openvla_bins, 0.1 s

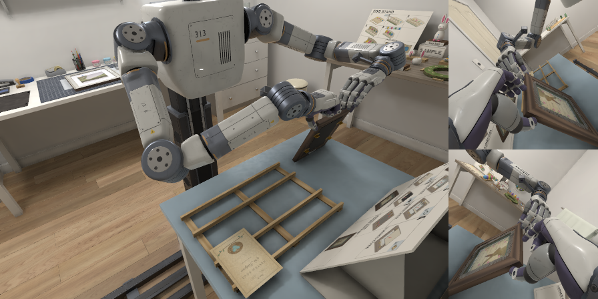R 297 -94 762, 45 53 72, 68 -73 11, 37, tips 15 10 124, 15 81 125, 7 43 74, -10 40 66, -21 39 60. L 395 -140 816, -34 90 28, 74 7 66, 56, tips 15 -11 125, 21 -81 125, 4 -81 126, -12 -82 122, -28 -84 109. Base. Camera 571, -7 -82 -57

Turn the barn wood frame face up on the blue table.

137 142 123 128 128 128 58 128 128 128 128 128 128 128 128 128 128 128 128 128 128 128 137 142 123 129 128 128 107 128 128 128 128 128 128 128 128 128 128 128 128 128 128 128 128 128 128
